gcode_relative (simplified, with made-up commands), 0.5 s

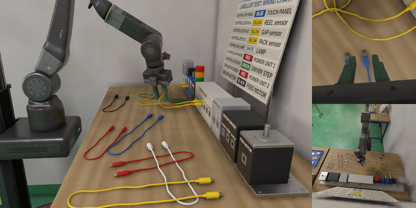R 543 4 950, 19 29 -94, 84 -54 0, 30. Base. Camera 455 -1025 1242, 6 95 -30, 100 -7 -1

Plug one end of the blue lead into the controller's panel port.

G91 G1 X-11.1 Y-25.2 Z-35.9 A-0.1 B0.0 C7.3 S30.3
